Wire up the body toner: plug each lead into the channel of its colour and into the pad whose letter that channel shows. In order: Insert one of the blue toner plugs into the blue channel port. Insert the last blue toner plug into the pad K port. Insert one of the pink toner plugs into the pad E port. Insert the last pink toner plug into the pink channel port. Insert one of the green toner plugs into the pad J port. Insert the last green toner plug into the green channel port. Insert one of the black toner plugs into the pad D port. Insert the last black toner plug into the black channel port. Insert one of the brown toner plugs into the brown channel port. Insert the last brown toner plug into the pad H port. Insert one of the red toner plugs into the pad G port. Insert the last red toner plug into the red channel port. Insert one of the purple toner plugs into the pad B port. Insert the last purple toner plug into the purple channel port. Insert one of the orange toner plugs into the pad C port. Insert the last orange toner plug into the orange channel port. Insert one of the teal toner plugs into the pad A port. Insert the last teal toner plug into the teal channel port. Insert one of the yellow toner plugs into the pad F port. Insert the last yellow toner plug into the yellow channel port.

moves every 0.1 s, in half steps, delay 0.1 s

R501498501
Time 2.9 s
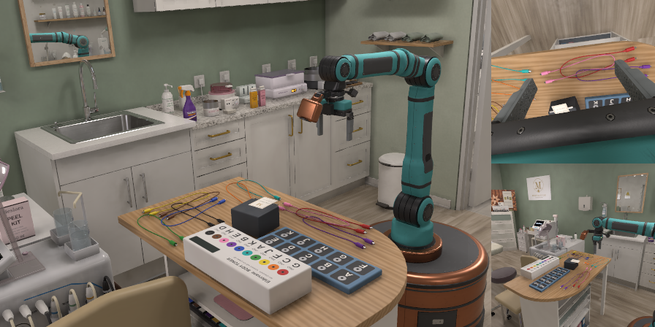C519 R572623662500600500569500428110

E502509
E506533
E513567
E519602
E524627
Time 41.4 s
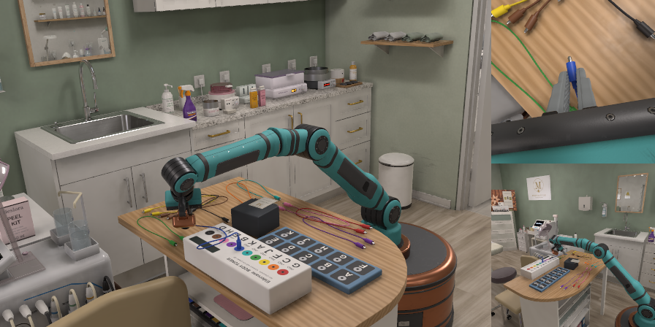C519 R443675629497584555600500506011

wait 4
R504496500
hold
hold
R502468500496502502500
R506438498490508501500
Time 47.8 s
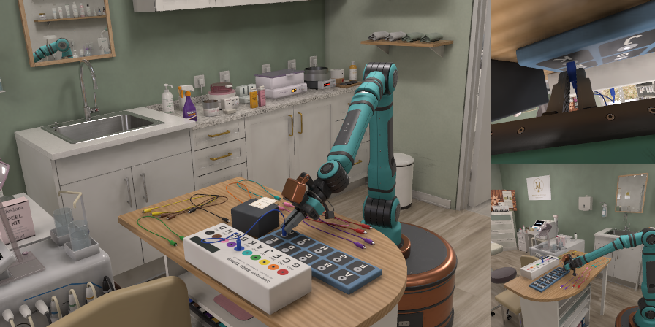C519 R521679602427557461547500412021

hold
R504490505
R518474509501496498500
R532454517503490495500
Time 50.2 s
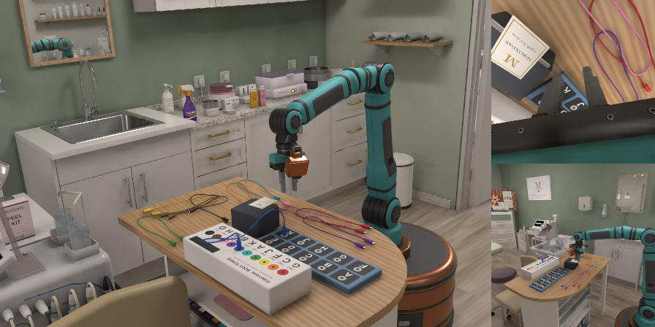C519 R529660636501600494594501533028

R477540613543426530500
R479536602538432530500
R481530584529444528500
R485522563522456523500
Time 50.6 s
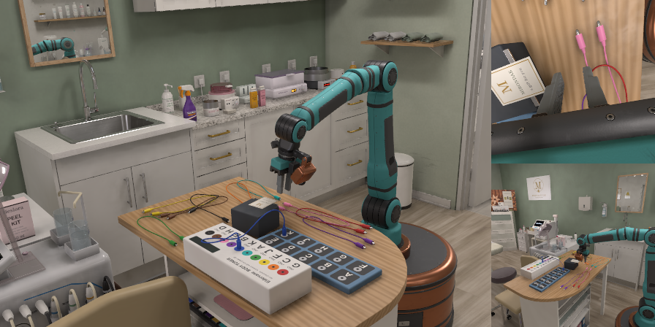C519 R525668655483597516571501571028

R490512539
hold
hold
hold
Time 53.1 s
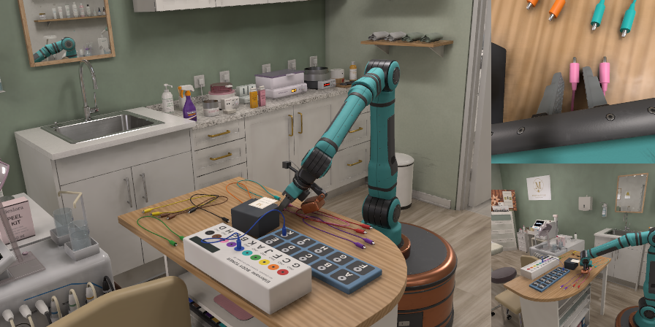C519 R524687661450581530551500586012

hold
R502492503
R501478502
R501452502
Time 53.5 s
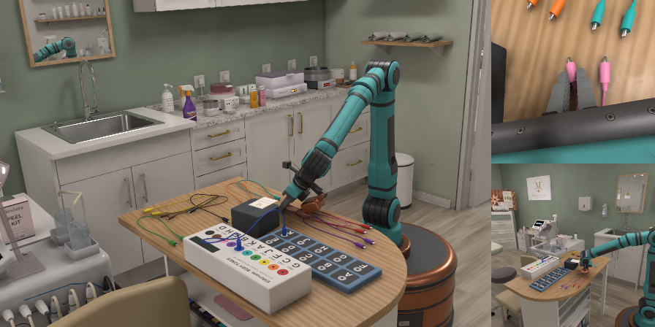C519 R524687661450581530551500586012

R501426502
R501424502
R501444502
hold
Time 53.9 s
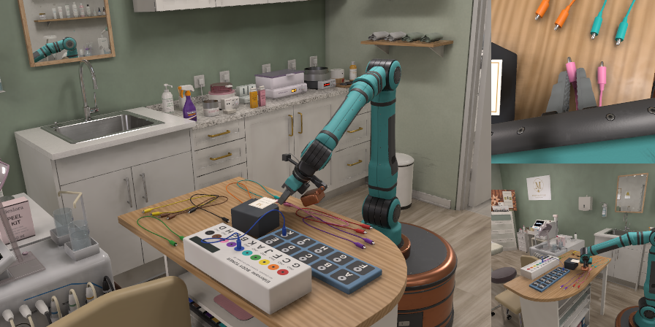C519 R524678661450581530551500586012

hold
hold
hold
R503468501
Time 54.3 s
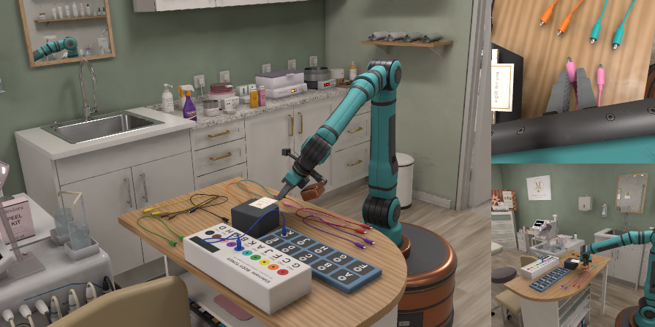C519 R524675661450581530551500586012

R503436501497502499500
R505394497495510496500
R509370492491520489500
R515356486487532482500
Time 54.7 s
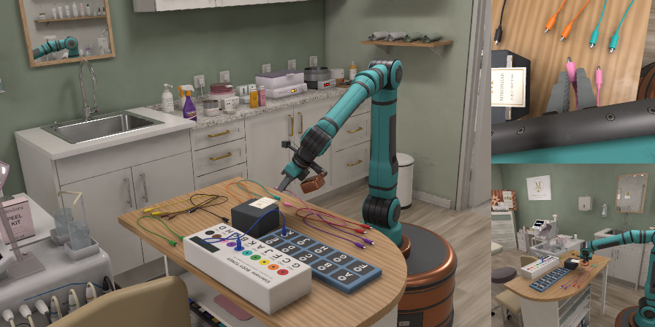C519 R524666661451582530553500585012

R519352481482544476500
R521350475475554471500
R525350470469562471500
R524350464464566470500
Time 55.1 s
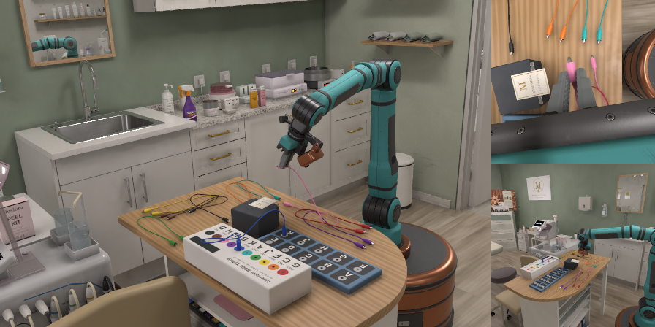C519 R527643658469590530571501570012

R525350461460568472500
R523350460458570476500
R521350459454570479500
R521348459452570485500
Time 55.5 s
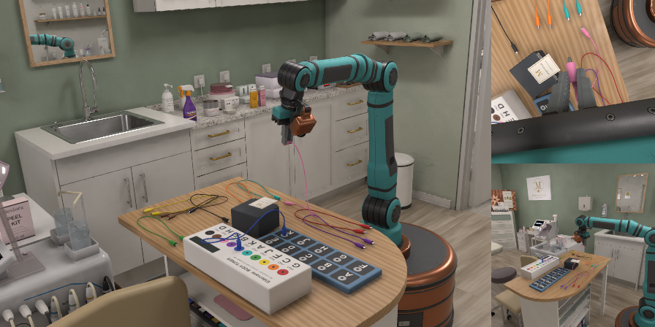C519 R531617650494599515593501536012

R518348458450570490500
R516352457452568493500
R512358457454566498500
R509372463458560500500
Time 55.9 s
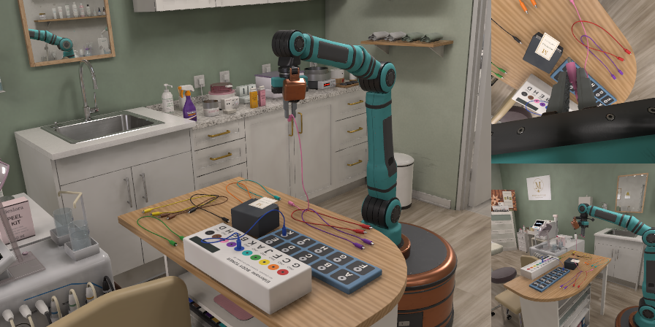C519 R533597644499600493600501504012

R508388468464552504500
R506406475470544505500
R505420479475536506500
R504430481477532507500
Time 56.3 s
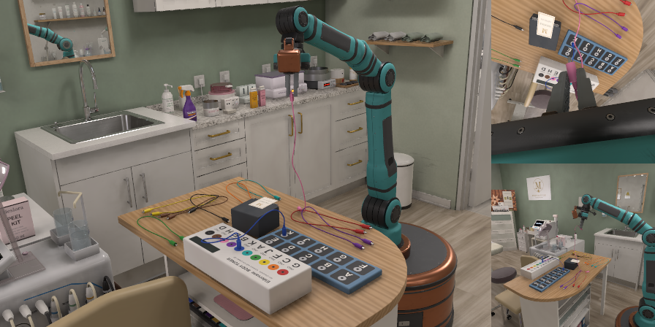C519 R534578639493596474597500474012

R504434482479528508500
R503436484482528508500
R503436484481526507500
R500438485481528507500
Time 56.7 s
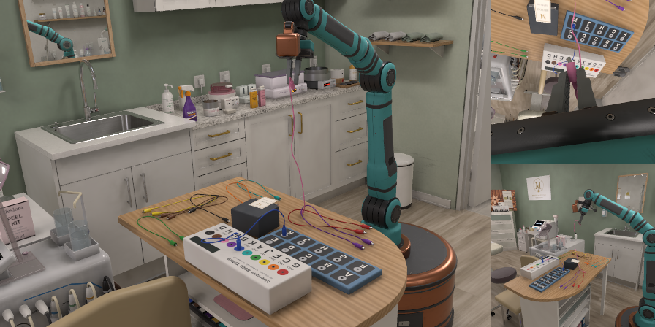C519 R534569636484593466591501459012

R502436484482528508500
R501428484481532511500
R502416483478536514500
R501416483479536515500
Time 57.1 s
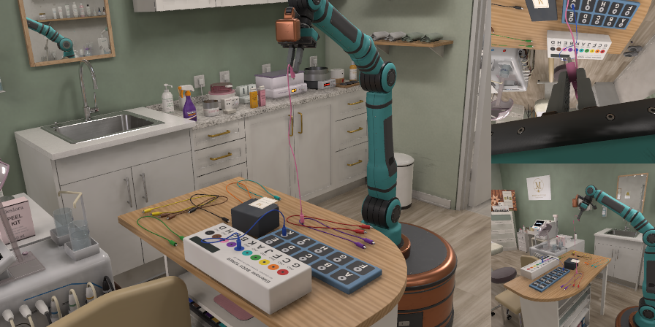C519 R534558633474588460583500445012

R502422484481532515500
R503446490487522512500
hold
hold
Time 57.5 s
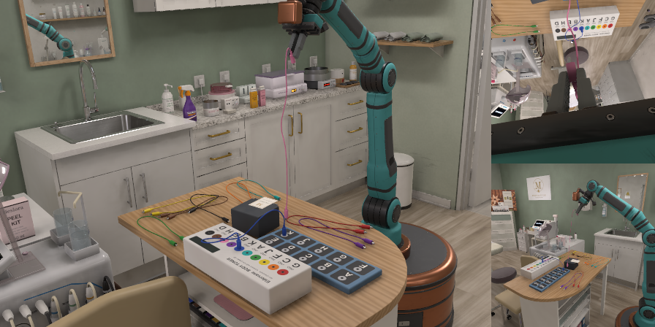C519 R534548631462582458575501433012

hold
hold
hold
hold
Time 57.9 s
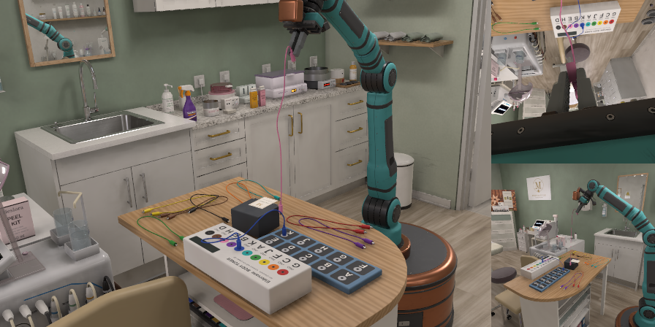C519 R534548631461582458574501433012

hold
hold
hold
hold
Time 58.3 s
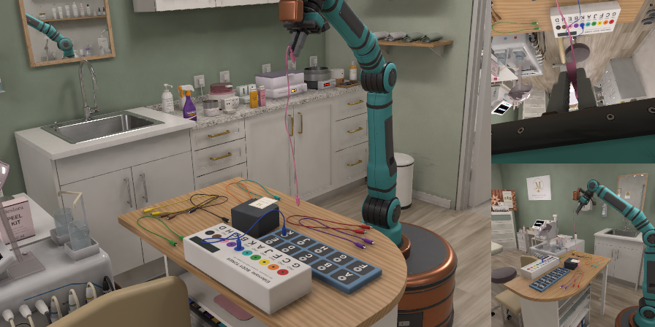C519 R534548631461582458574501433012

hold
hold
hold
hold
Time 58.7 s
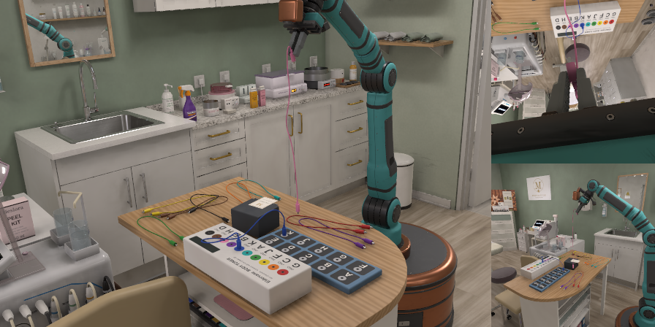C519 R534548631461582458574501433012

hold
R496494501
R473480503496500504500
R443462506490500509500
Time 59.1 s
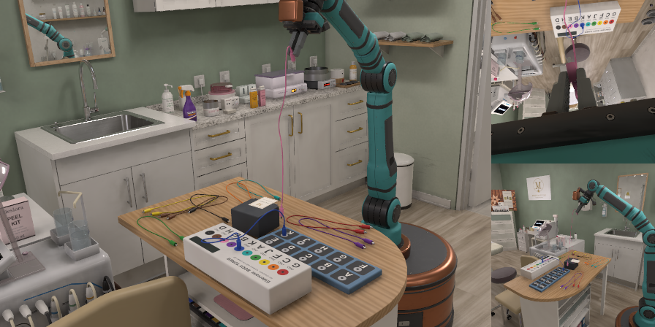C519 R534548631461582458574501433012

R407446511482500513500
R382438515478500517500
R362444520479500519500
R351458523481502517500
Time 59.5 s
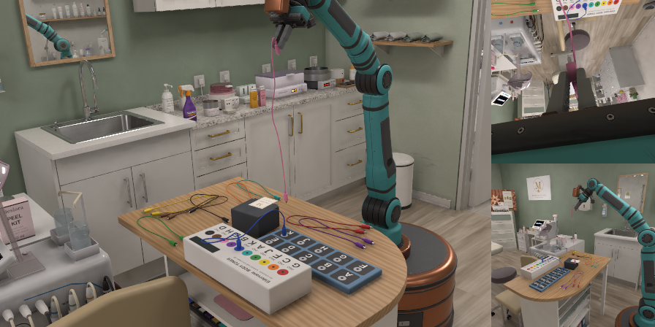C519 R520540632456575451574500433012

R345478528484502515500
R345496531488502511500
R348512535491500508500
R351526535
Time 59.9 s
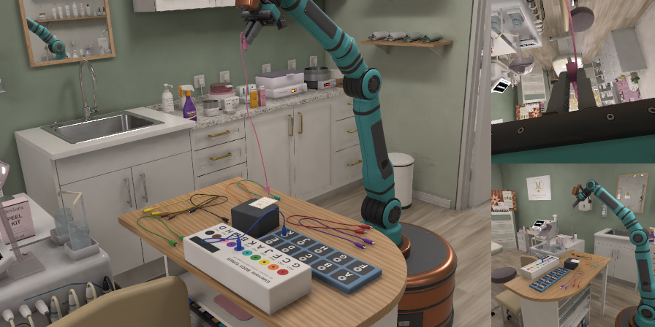C519 R496537636451568445574499433012

R354538535498500504500
R355544536
R358554534500502503500
R367564528499504501500
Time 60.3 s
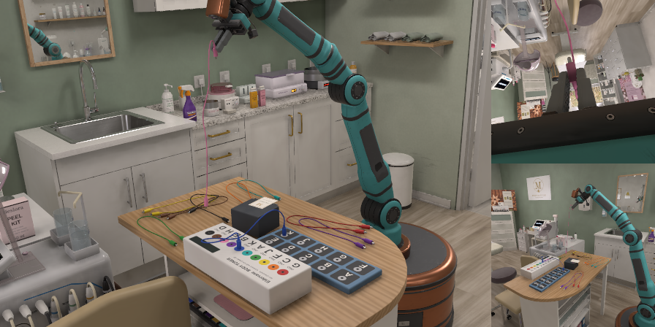C519 R470544642450566444574500433012

R389586514499512501500
R420604495499518501500
R471616472500524503500
R520620452499528504500
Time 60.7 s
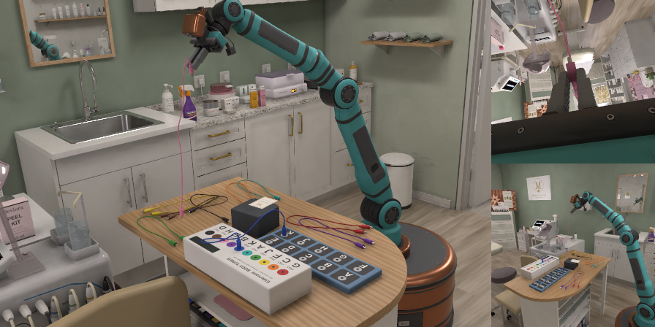C519 R454559643446566448569499428012

R561616442499530504500
R584610435499530504500
R594606435499530504500
R596604434498528503500
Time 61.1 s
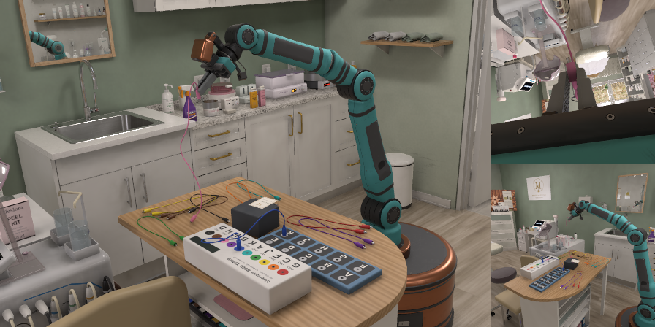C519 R462575635437564455558500419012

R596602434498528503500
R597602436499528502500
R595602435499528502500
R595602435499528502500
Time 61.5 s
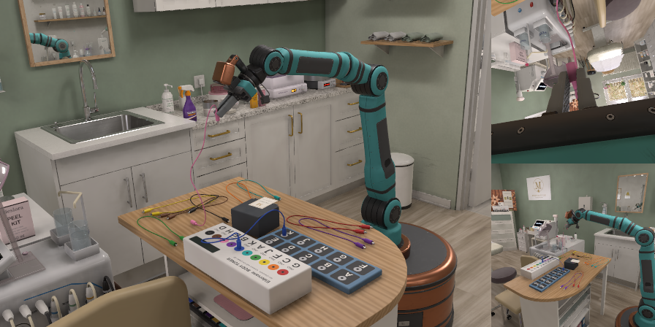C519 R476592624430563465545500411012

R595600435498528504500
R595600436498528504500
R595602436499528502500
R595602437499528502500
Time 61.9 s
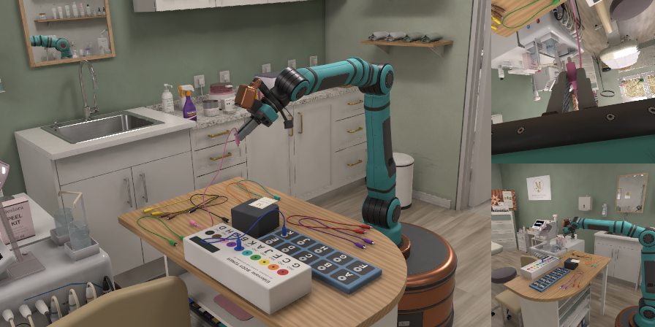C519 R491608614424561476531500405012

R594602436499528502500
R593602437499530504500
R591604438499528504500
R588608440500528502500
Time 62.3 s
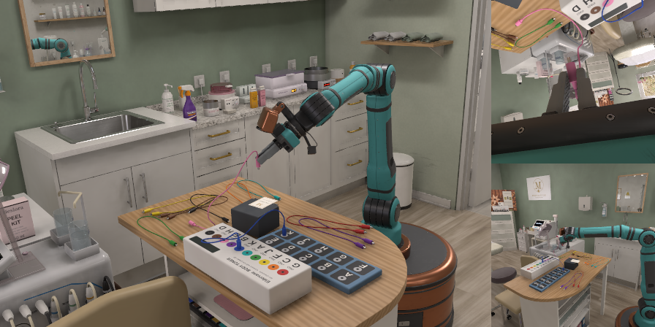C519 R507626603420559489514500401012

R584614445500526502500
R577618449500524502500
R563624460500518502500
R547622471498514502500
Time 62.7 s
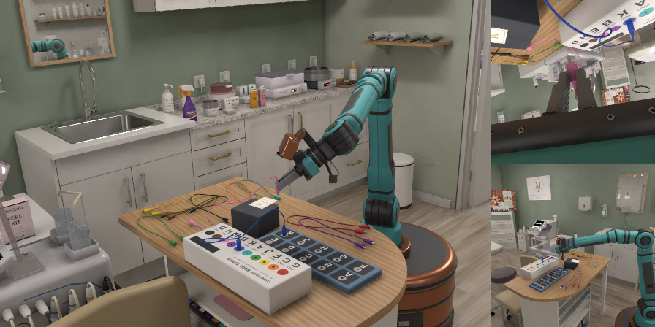C519 R518642595419558499502500400012

R528606484
R516584494
R506552500500502498500
R502526502
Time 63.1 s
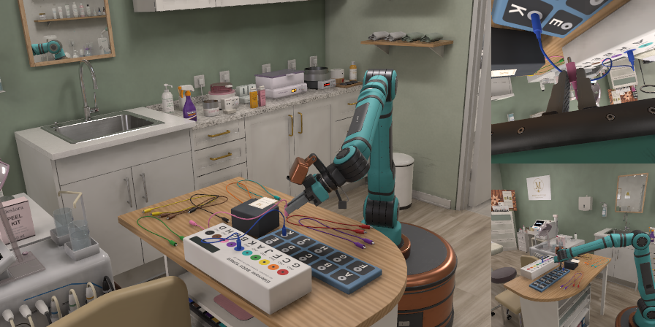C519 R523659592418558502497500400012

R500508502
hold
hold
hold
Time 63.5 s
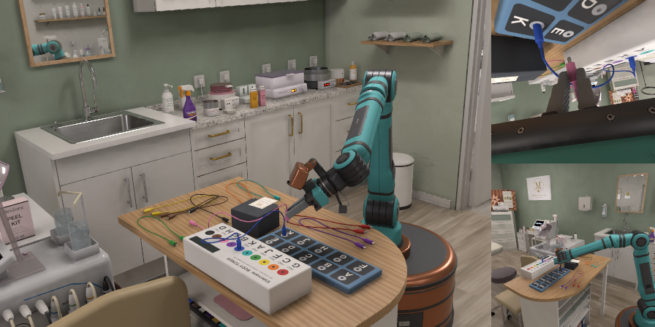C519 R523661592419558503497500400012

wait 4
R478496505
R456498506
R432508506
R422524507
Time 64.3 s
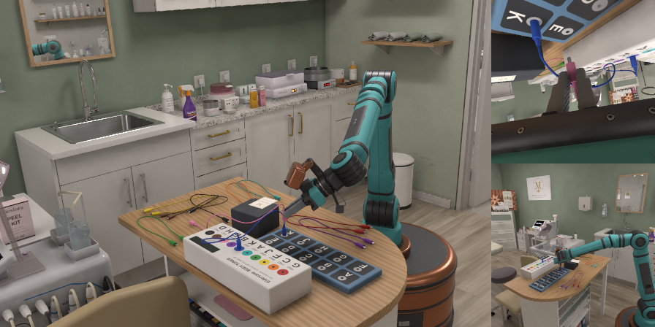C519 R519661592419558503497500400012

R434544504
R450562504
R472564503
R488558502
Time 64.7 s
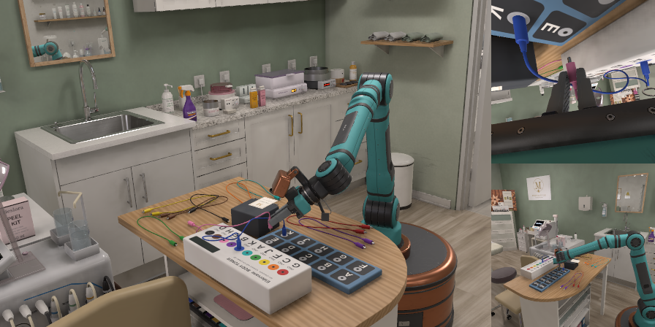C519 R509668592419558503497500400012

R496546504
R500536504
R500526504
R500524502
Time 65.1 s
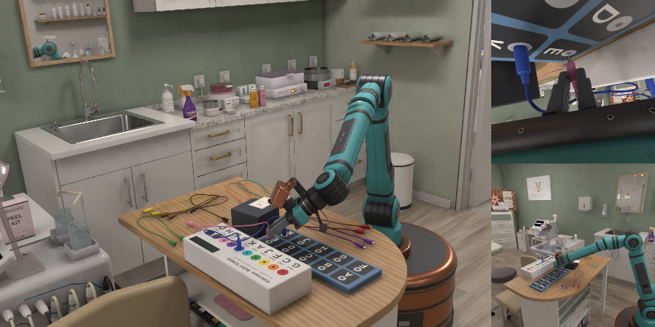C519 R508676592419558503497500400012

R498522502
R498524502
hold
R498514504
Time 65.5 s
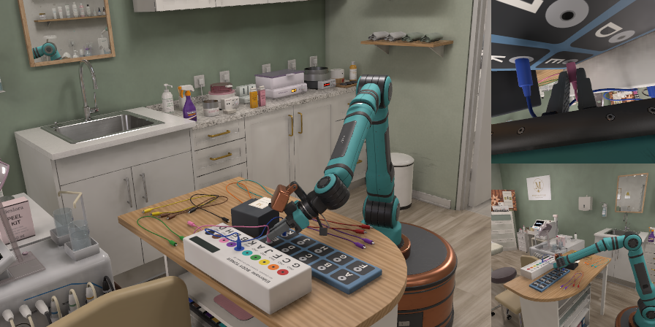C519 R509679592418558502497499400012

hold
hold
R498504504
R498498504500500498510
R498498504500500498507
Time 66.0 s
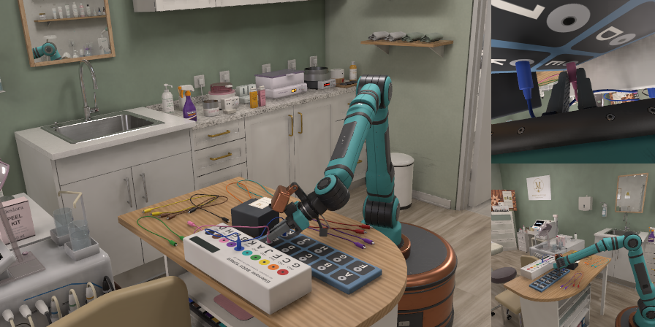C519 R509679592418557502497499400012

hold
hold
R504490502
R518476501500498498500
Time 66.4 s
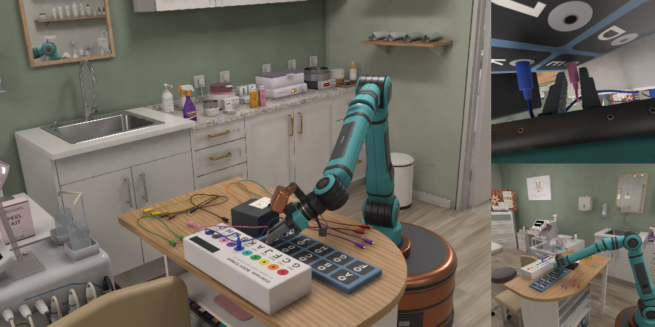C519 R508679592418558502497500400019

R534454499500492496500
R544422497502476488500
R542402495503456478509
R522404498506442470500
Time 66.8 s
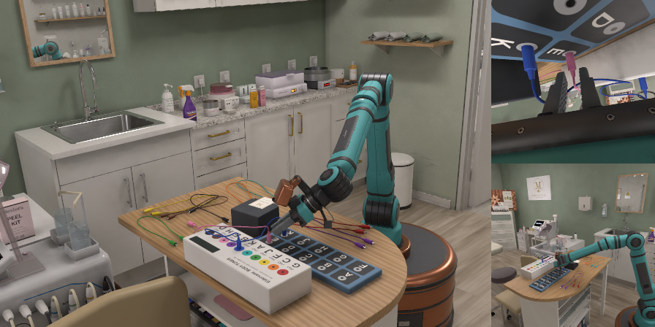C519 R514670592422562495506501400024

R502420504506434466500
R480444513509432465500
R466462521510432467500
R456478530512434470500
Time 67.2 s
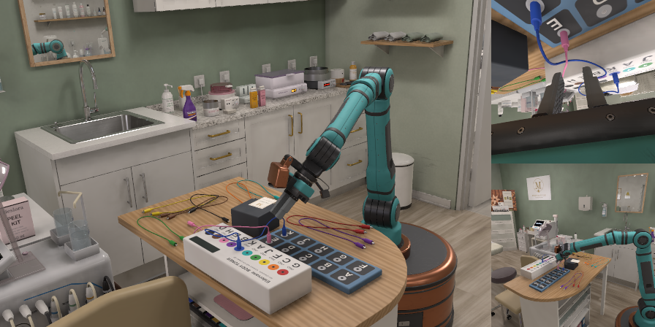C519 R513661592437574477536501407028

R447490536515434471500
R440500542519432474500
R431506550522430474500
R425512555526426474500
